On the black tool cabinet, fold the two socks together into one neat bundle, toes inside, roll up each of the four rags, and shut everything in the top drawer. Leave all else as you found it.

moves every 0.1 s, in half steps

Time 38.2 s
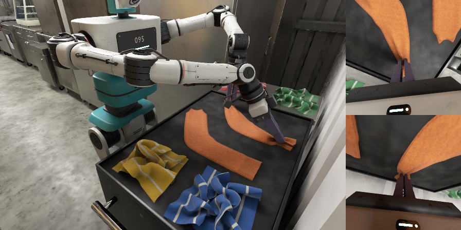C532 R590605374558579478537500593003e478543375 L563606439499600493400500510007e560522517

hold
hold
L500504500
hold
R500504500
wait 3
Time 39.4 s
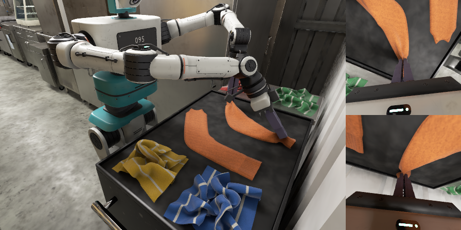C532 R590600374557579478537500593003e478540375 L564601439499600493400500510004e560521517

R497454497 L499452498
R493458495 L493460495
R483464488 L483464488
R473466483 L471466483
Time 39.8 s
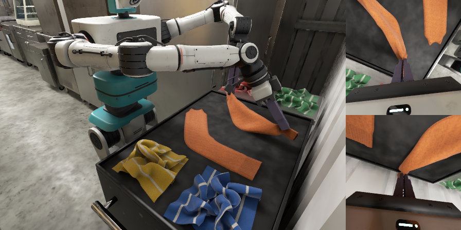C532 R588589372557579478537500593003e476535372 L561591437499600493400500510004e559517517

R461468477 L461468477
R455470472 L456472474e492472471
R451476471 L451476471e492474468
R449480469 L446480469
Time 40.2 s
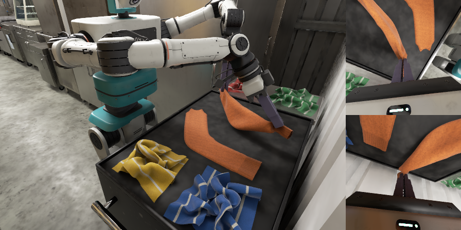C532 R577583366558579478537500593003e467531362 L551585431499600493400500510004e557512511

R451486470 L449486469
R452492472 L453492471
R455496472 L455496472
R456500474 L454498475
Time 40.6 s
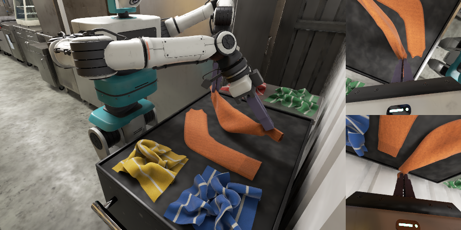C532 R567581360558579478537500593003e458529353 L540583424499600493400500510004e556509503

R457500475 L456500477
R456500474 L457502475
R454500475 L456502474e487486462
R453502474 L453500474
